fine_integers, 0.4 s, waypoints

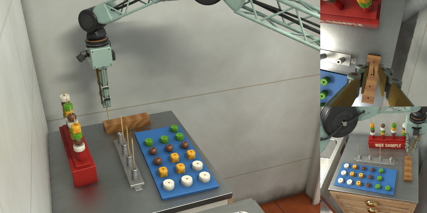R 725 777 1043, -3 -2 -100, 100 5 -3, 24. Camera -581 931 1689, 85 -25 -47, -30 -95 -3
72494,77692,104264,-21622,-22766,556,2398

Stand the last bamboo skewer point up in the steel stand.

72468,77659,102525,-21623,-22767,443,2398
